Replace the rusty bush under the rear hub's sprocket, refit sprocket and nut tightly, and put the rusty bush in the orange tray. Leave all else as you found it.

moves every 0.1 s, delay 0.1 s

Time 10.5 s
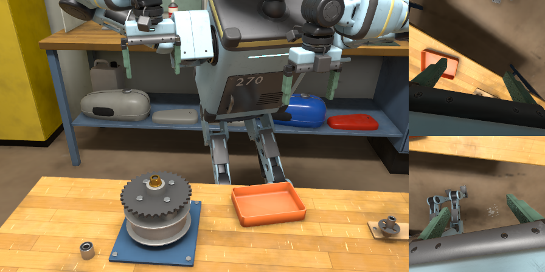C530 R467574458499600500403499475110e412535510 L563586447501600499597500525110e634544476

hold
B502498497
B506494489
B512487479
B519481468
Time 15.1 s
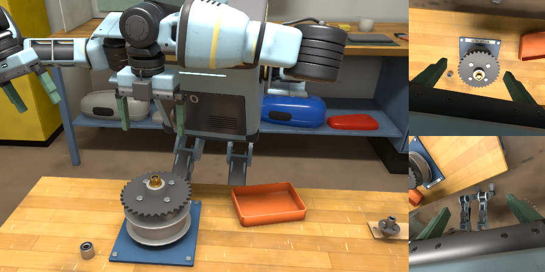C530 R400588439533594495411533531110e353573505 L472586408500600499597500477110e548543401

R521499480502496504500e505494462
R520497481501496506500e507488464
R519496483501497508500e508484467
R518495485500498508500e509482470
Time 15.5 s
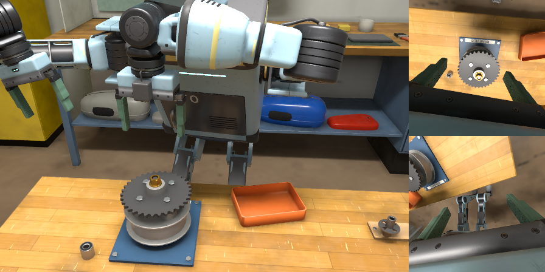C530 R410587430525597500407525526110e355570488 L472586408500600499597500477110e548544401

R516495487500498508500e510482474 Le500500500
R513496489500498509500e510482478
R511496490500499509500e510482481
R509495492500499507500e510483484
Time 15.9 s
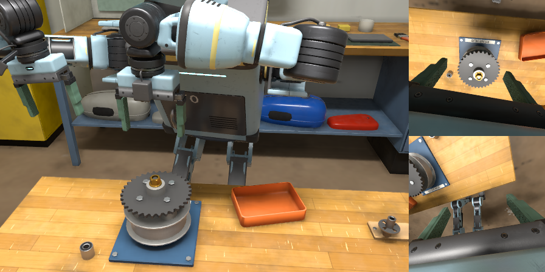C530 R416585424512599501403511523110e360562476 L472586408500600499597500477110e548544401

R508495493500499507500e509484487
R506496494499500506500e508486490
R504498496499500504500e505492494
R502498498499500503500e504493496
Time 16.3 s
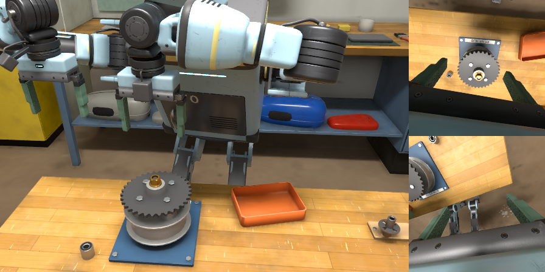C530 R419583421502600500403502522110e364555470 L472586408500600499597500477110e548544401

R501499499
hold
hold
L501504490500504500460
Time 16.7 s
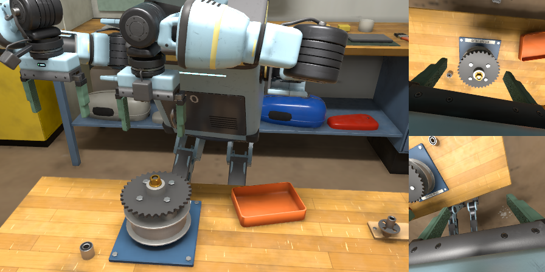C530 R420583421500600500403500523110e365553469 L472586408500600499597500477110e548544401

L502508480500509500460
L503512471500510500460
L503513467500510500460
L503511471500510500500
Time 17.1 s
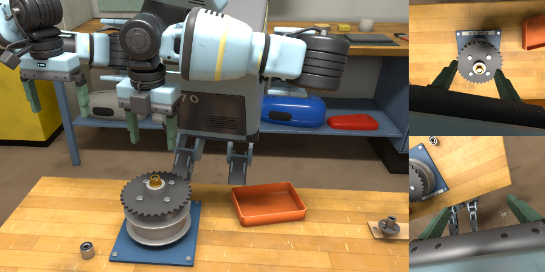C530 R420583421500600500403500522110e365553469 L473590398500600499594500466064e549547400

L502508480500510500500
L501504489500506500500
hold
hold
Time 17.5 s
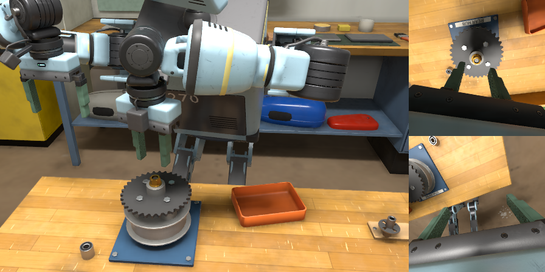C530 R420583421500600500403500522110e365553469 L474593391500600500589500455046e550551399

hold
L499506501500504501500
L499512501500507501500
L500514500500508500500
L500513500500508500500
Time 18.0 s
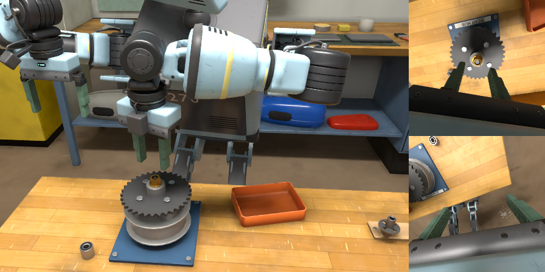C530 R420583421500600500403500523110e365553469 L474596391500600500587500450046e550553398

L500508501500505500500
hold
hold
hold
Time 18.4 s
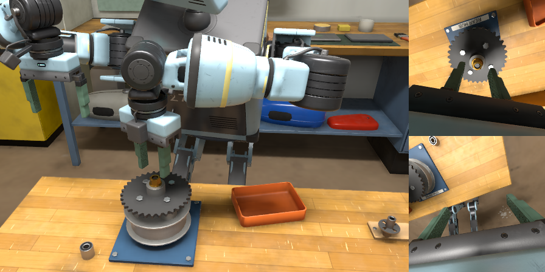C530 R420583421500600500403500523110e365553469 L474599391500600500583500444046e551555398

L500508499500501500490
L500516499500502500500
L501516499
L501512499
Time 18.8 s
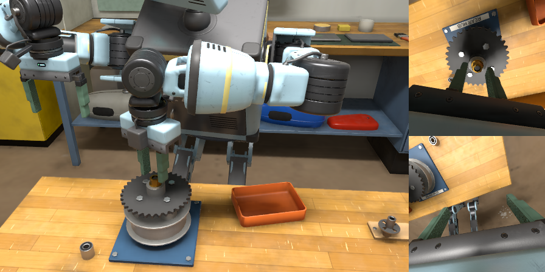C530 R420583421500600500403500523110e365553469 L474603391500600500582500443036e551557397

L500507500
hold
hold
L500499500500500500464
hold
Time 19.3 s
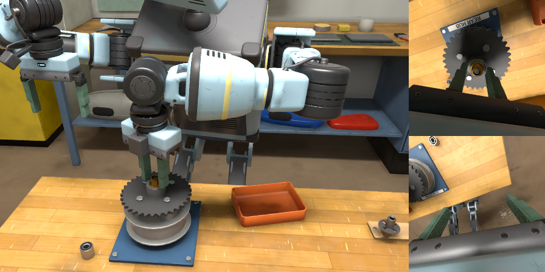C530 R420583421500600500403500523110e365553469 L474606391500600500582500443036e551558397

L500500500
hold
hold
hold
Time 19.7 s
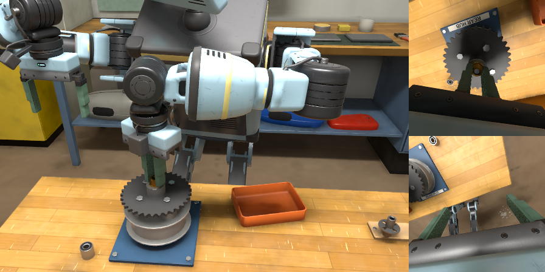C530 R420583421500600500403500522110e365553469 L474606391500600500582500442018e551558397

L500500500500478500500
L500500500500457499500e499494501
L500500500500450499500
L500500500500449499500
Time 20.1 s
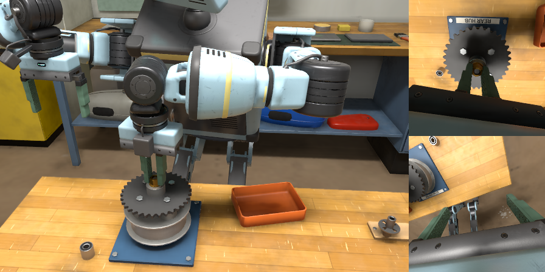C530 R420583421500600500403500522110e365553469 L474606391500600500598500481018e551557397

L500500500501449499500e499491502
L500499500501449499500
L500499500501449499500
L500499500501449499500
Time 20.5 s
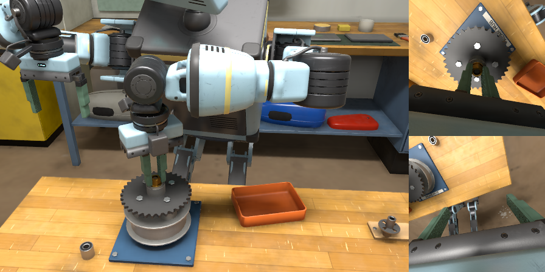C530 R420583421500600500403500523110e365553469 L474606391499600499583501555018e551554398

L500499500501449499500
L500499500501449499500
L500499500502450499500
L500499500502449500500e499492502
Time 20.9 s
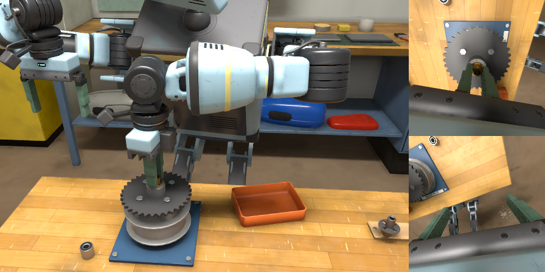C530 R420583421500600500403500523110e365553469 L474605391500600499520501598018e551552398

L500499500502449500500
L500498500502449500500
L500498500502448500500
L500498500502449500500e498488504
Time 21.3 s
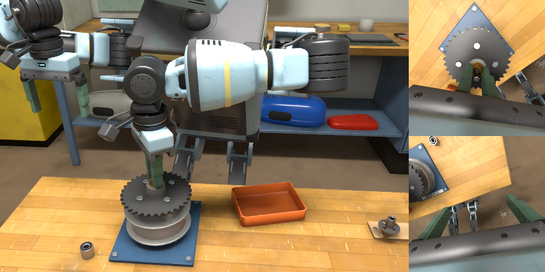C530 R420583421500600500403500522110e365553469 L474605391500600498446501584018e551548399

L500498500502449500500
L500498500502449500500
L500498500502448500500
L500498500501449500500
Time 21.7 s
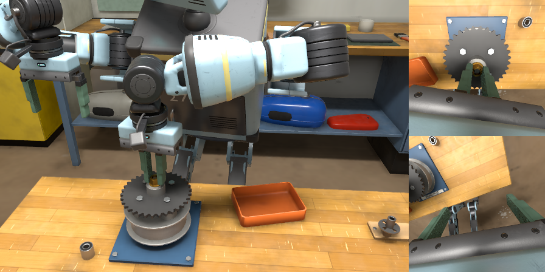C530 R420583421500600500403500523110e365553469 L474605391500600499402501522018e550543401

L500498500501449500500
L500497500501449500500
L500497500501449501500e499487506
L500497500501448501500
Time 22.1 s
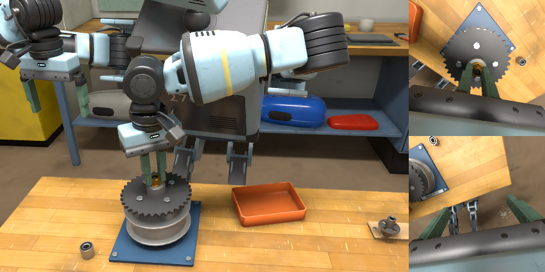C530 R420583421500600500403500522110e365553469 L474605391501600499415500447018e549540403

L500497500501449500500
L500497500501452500500
L500497500501471500500
L500497500501490501500
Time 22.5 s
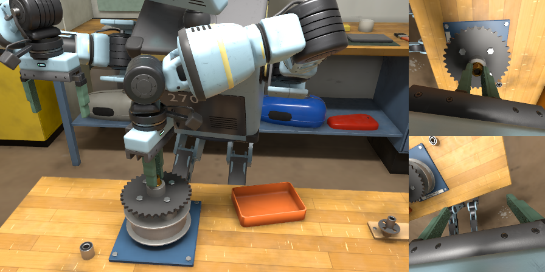C530 R420583421500600500403500522110e365553469 L474605391501600499471499404018e548534405

hold
hold
L500500500500500500500
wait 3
L500500500500500500512
hold
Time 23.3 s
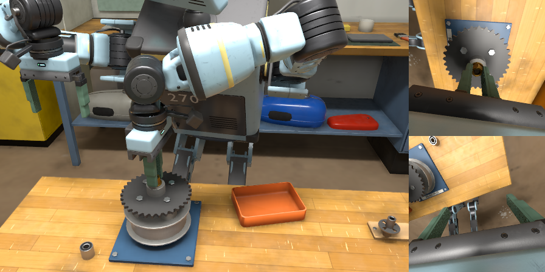C530 R420583421500600500403500522110e365553469 L474605391501600499475499403018e548534406

hold
hold
L500500500500502500500
L500499501501518501500
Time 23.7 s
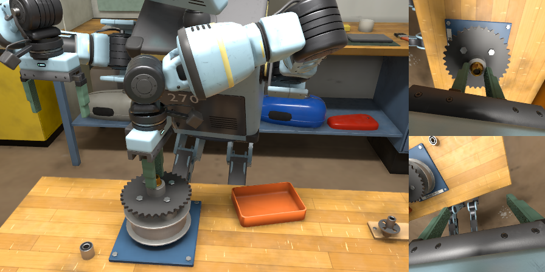C530 R420583421500600500403500522110e365553469 L474605391500600499475499403030e548534406

L501498501501539501500
L501499500500550500500
L500500500500553500500
L500500500500553501500
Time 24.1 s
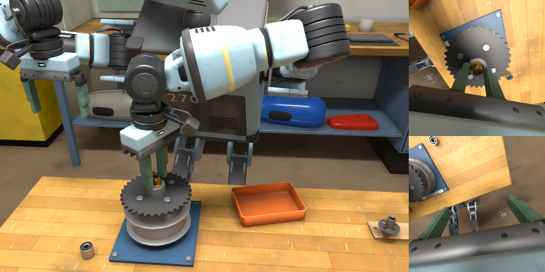C530 R420583421500600500403500522110e365553469 L474605391500600500432500427030e549537404

L500500499500553501500
L500501499499552501500e501507497
L500501500499553500500
L500500500500553500500
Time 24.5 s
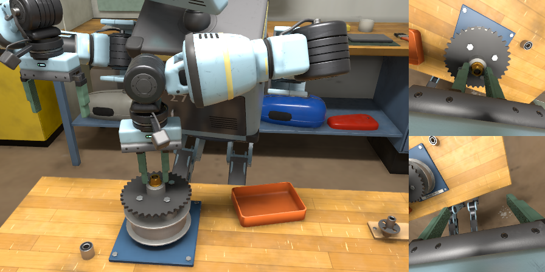C530 R420583421500600500403500523110e365553469 L474605391500600500400500498030e550542401

L500500500500553500500
L500500500500552501500
L500501501500552501500
L500501500500553501500e502506498
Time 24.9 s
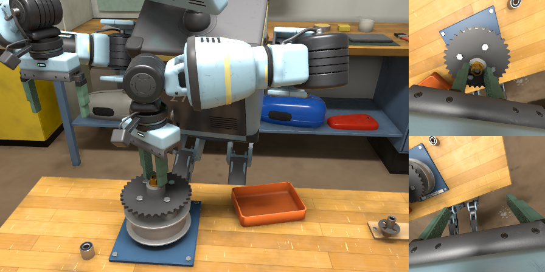C530 R420583421500600500403500523110e365553469 L474605391500600500429500571030e551547400

L500500499500553500500
L500500499500553500500
L500501500500552501500
L500501500500552501500
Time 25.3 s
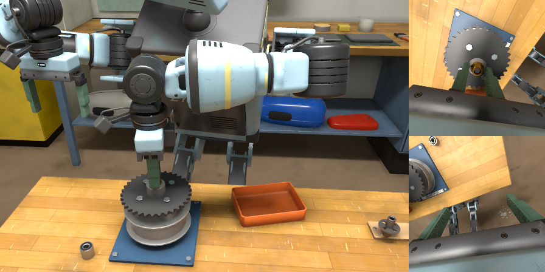C530 R420583421500600500403500522110e365553469 L474605391500600500503500600030e551551399

L500500500500553500500
L500500500499553500500e498504499
L499500500499552501500
L500500500500553500500
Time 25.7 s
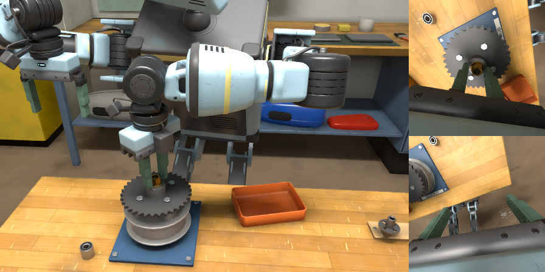C530 R420583421500600500403500522110e365553469 L474605391500600500574500568030e551554398

L500501500500552500500
L500500500500553500500
L500500500500553500500e499505499
L500501500500552500500
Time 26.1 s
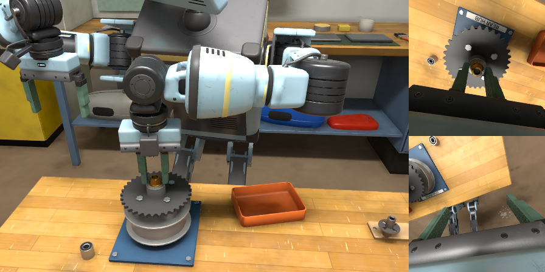C530 R420583421500600500403500522110e365553469 L474605391500600500600500493030e551557397

L500501500500551501500
L500501500500535500500
L500499500500513500500
L500500500500502500500
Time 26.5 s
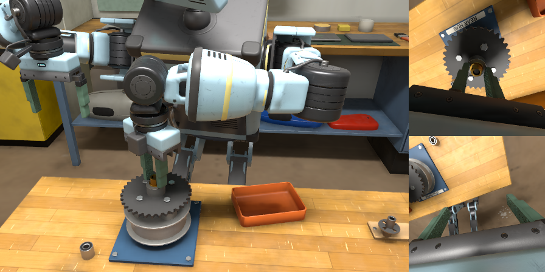C530 R420583421500600500403500522110e365553469 L474606391500600500573500431030e551559397

L500500500500500500470
L500500500
hold
hold
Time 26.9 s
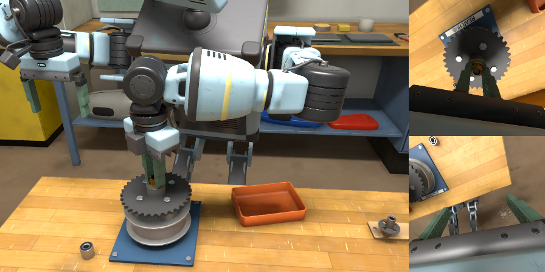C530 R420583421500600500403500523110e365553469 L474605391500600500571500429019e551559397

L500500500500498500500
Re500501500 L500500500500481500500e501495501
L500500500500460500500
L500499500500449499500
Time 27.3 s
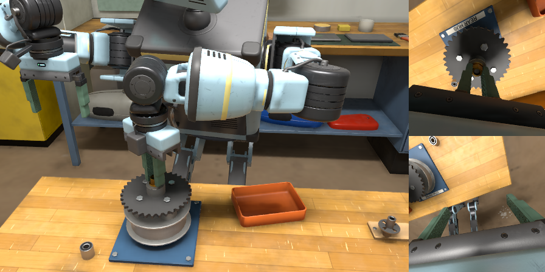C530 R420583421500600500403500523110e365553469 L474605391500600500579500439018e551559397

L500499500500446499500
L500499500500446499500
L500499500501446499500e501491502
L500499500501446499500
